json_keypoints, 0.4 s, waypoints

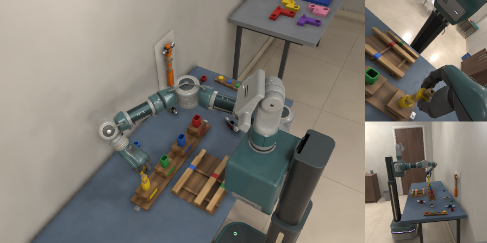R 457 130 199, -1 1 -100, -99 -10 1, 22, tips 15 29 125, 23 66 126, 7 66 126, -10 43 56, -22 42 51. Base. Camera -130 646 1304, 39 -54 -74, -83 -55 -4
{"arm": {"points": [458.7, 128.8, 319.3, 478.0, 132.1, 199.0, 435.8, 127.8, 199.6], "thumb": [14.7, 28.8, 124.5], "index": [22.7, 66.4, 125.6], "middle": [6.8, 66.0, 126.1], "ring": [-9.9, 43.0, 55.7], "little": [-21.7, 41.7, 50.9]}, "base": [0.0, 0.0, 0.000]}

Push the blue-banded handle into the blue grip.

{"arm": {"points": [458.5, 129.1, 318.7, 484.7, 133.1, 198.4, 428.7, 127.4, 199.1], "thumb": [14.7, 21.5, 124.5], "index": [23.2, 72.6, 125.6], "middle": [6.8, 73.2, 125.8], "ring": [-9.9, 41.3, 61.3], "little": [-21.7, 40.1, 55.4]}, "base": [0.0, -0.1, 0.000]}
